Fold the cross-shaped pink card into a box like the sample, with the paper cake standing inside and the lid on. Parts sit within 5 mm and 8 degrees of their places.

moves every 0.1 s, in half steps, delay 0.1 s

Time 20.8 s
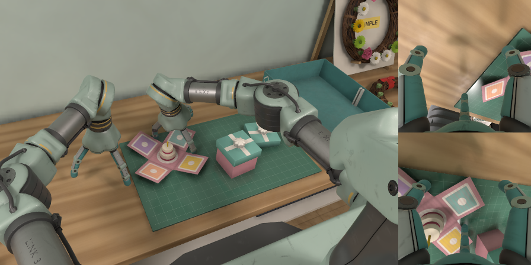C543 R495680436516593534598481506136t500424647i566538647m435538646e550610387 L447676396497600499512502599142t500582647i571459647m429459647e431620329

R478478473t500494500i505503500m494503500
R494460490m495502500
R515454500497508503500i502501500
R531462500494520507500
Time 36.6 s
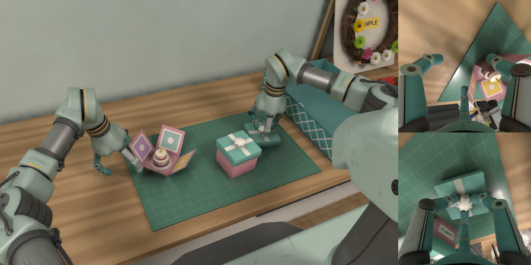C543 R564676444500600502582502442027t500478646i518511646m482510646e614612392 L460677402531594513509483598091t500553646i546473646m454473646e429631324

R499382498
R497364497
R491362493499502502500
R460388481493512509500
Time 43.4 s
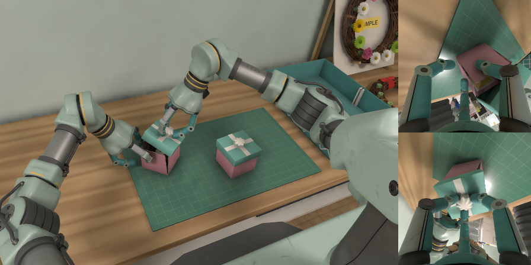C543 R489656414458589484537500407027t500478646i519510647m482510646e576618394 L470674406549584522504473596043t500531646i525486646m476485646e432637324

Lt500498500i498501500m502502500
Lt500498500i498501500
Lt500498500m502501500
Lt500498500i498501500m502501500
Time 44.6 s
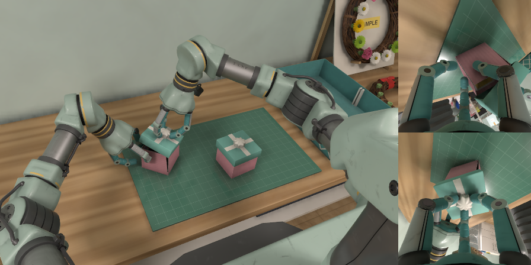C543 R486657413471595488537500407027t500478646i519510647m482510646e569613394 L470674406549584522504473596034t500526646i521488645m479487646e432637324

R488504492511500476500 L502504499
R491506493510500478500 L503508497m499500500
R493506494510500480500 L501508496i501499501m499499501
R493508494508500479500 L493506494t500506501i507496501m494496501
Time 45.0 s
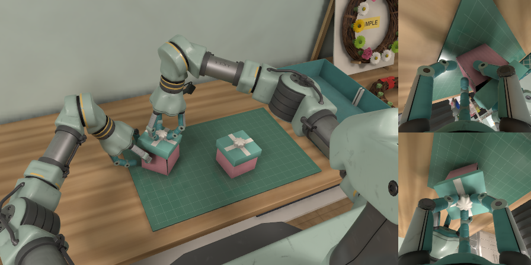C543 R484658412485599494536500407027t500478646i519510647m482510646e560607391 L470675406549584522504473596036t500527646i522487645m478487646e432638324

R493508494507500481500 L484500491t500516501i515491501m485491501
R493510494509500482500 L477488487t500521500i519489500m481489500
R493508494509500484500 L475474487t500517500i516491500m484491500
R497508495506500487500 L477454487
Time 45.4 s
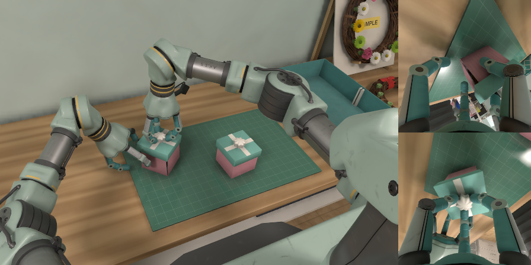C543 R483660412496600498536500407027t500478646i519510647m482510646e553604388 L467675405549584522504473596070t500544647i537479647m463478647e431638323

R499508496505500491500 L479442486
R501510498 L476434483
R503512497 L473430476
R507508498 L464424465e471464484
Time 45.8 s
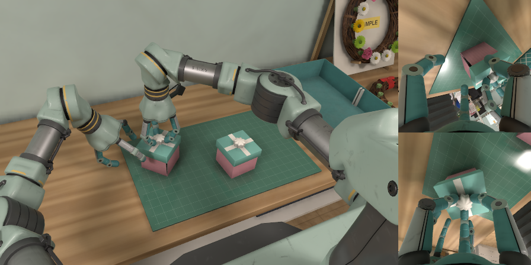C543 R482662412501600501537500407027t500478646i519510647m482510646e548604386 L462666402549584522504473596083t500550647i543475647m457475647e427633321

R509504498 L458422455
L460432456
L468446464
L483466479
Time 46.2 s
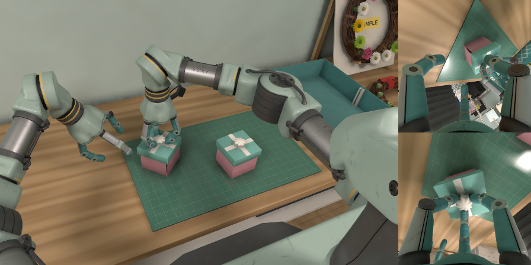C543 R483662412501600501537500407027t500478646i518510647m482510646e549604387 L456656397549584522503473596083t500550647i543475646m457475647e421627317

hold
hold
hold
hold
hold
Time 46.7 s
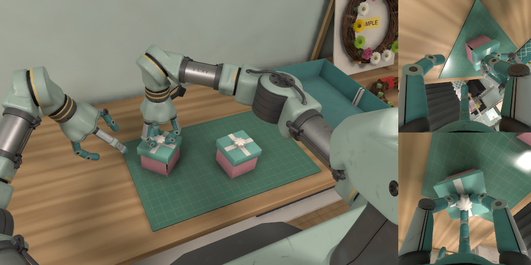C543 R483662412501600501537500407027t500478646i518510647m482510646e549604387 L454652394549584522504473596083t500550647i543475646m457475647e419625315

hold
L506498500
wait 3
L502496499
R504498499
R504496499t500505498i494496497m505497498
Rt500502499i498499499m502499499
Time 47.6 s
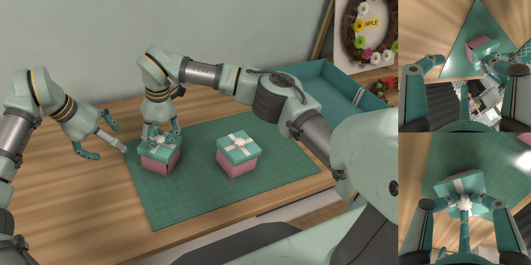C543 R483662412502600501537500407027t500478646i518510647m482510646e549604387 L454652394549584522504473596083t500550647i543475646m457475647e419625315

Rt500499500i501500500m499500500
Rt500498500i502501500m498501500
Rt500497500i503501500m497502500
Rt500496500i503502500m497502500
Rt500497500i504502500m497502500
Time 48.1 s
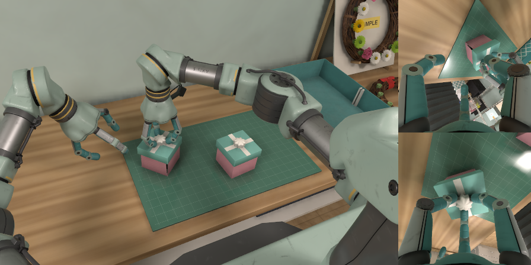C543 R483662412501600501536500407032t500475646i521512647m479511646e549604387 L454652394549584522504473596083t500550647i543475646m457475647e419625315

Ri503502500
R503494497t500497500i504503500m496503500
R503478497t500489500i511506500m489507500
R505458497t500481500i517510500m483511500
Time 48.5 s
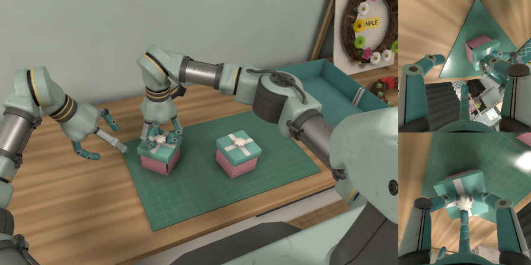C543 R483662412501600501536500407041t500471646i525514647m476514646e549604387 L454652394549584522504473596083t500550647i543475646m457475647e419625315

R509442496t500481500i517510500m483510500
R518432497t500487500m488507500e506466500
R536422495e529462508
R555412494
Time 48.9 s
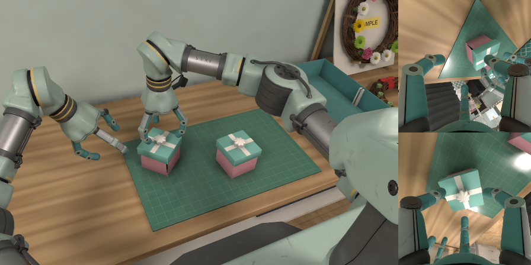C543 R484654412501600501537501407078t500452647i541523647m460523646e550599387 L454652394549584522504473596083t500550647i543475646m457475647e419625315

R574406495
R578406495
R570422494
R554440494
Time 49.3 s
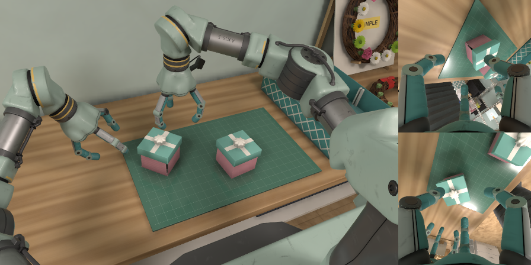C543 R494640411501600501536501407083t500450647i543525647m457525646e561590390 L454652394549584522504473596083t500550647i543475646m457475647e419625315

R532464496498500499500
hold
R507494498
hold
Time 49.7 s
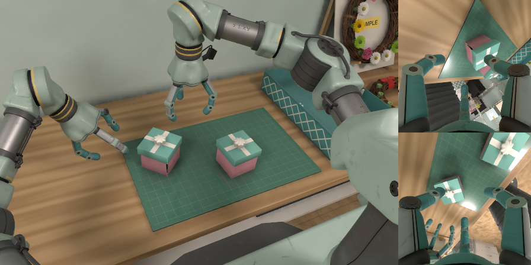C543 R500632411501600501537500407083t500450647i543525647m457525646e567585391 L454652394549584522504473596083t500550647i543475646m457475647e419625315

hold
hold
hold
hold
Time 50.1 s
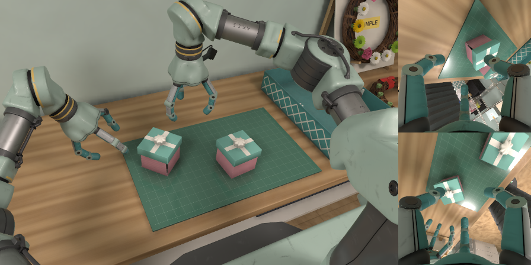C543 R501632411501600501536500407083t500450647i543525647m457525646e567585391 L454652394549584522504473596083t500550647i543475646m457475647e419625315

hold
hold
hold
hold
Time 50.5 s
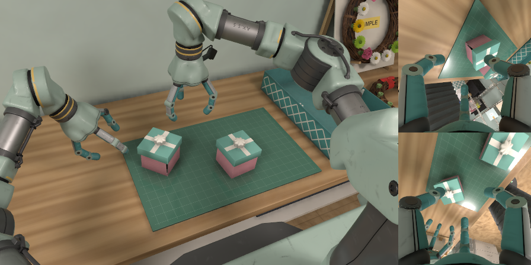C543 R501632411501600501536500407083t500450647i543525647m457525646e567585391 L454652394549584522504473596083t500550647i543475646m457475647e419625315

done
